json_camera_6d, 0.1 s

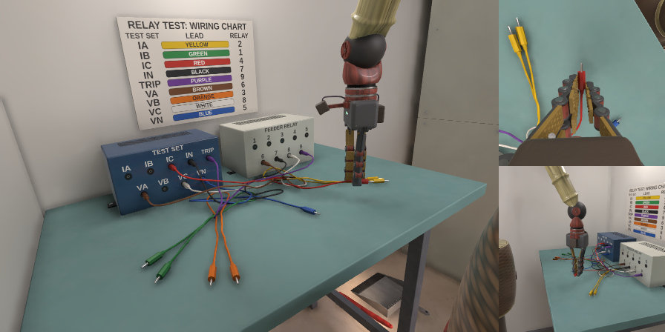R 250 25 646, 7 94 32, -12 33 -94, 10. Base. Camera 309, -7 -94 -32
{"arm": {"position": [0.250, 0.025, 0.646], "rotation": [0.990, -0.028, -0.141, -0.124, 0.330, -0.936], "gripper": 0.010}, "base": [0.000, 0.000, 0.000]}

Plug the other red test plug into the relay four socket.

{"arm": {"position": [0.243, -0.011, 0.664], "rotation": [0.971, -0.140, 0.192, 0.227, 0.299, -0.927], "gripper": 0.000}, "base": [0.000, 0.000, 0.000]}
